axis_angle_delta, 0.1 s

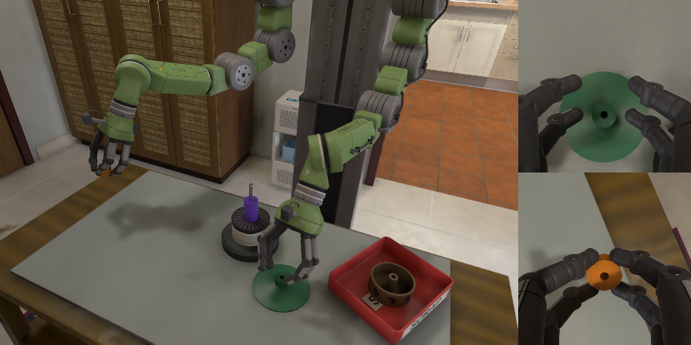R 605 -434 983, 43 -20 -88, -36 -93 4, 9, tips 19 -12 145, 18 13 146, -18 14 145, -18 -14 145. L 674 78 923, 56 -12 -82, -20 -98 0, 43, tips 18 30 147, 18 -30 147, -18 -30 146, -18 30 146. Base. Camera 1142 232 1467, -77 -34 -54, -41 91 2

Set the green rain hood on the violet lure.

right position: 0.0 0.0 0.0; gripper: 0.0; thumb: -0.1 0.8 -0.3; index: 0.0 -1.2 -0.5; middle: 0.0 -1.4 -0.6; ring: 0.0 1.3 -0.5
left position: 0.0 0.0 -1.5; gripper: 4.4; thumb: 0.0 0.0 0.0; index: 0.0 0.0 0.0; middle: 0.0 0.0 0.0; ring: 0.0 0.0 0.0
base: 0.0 0.0 0.0
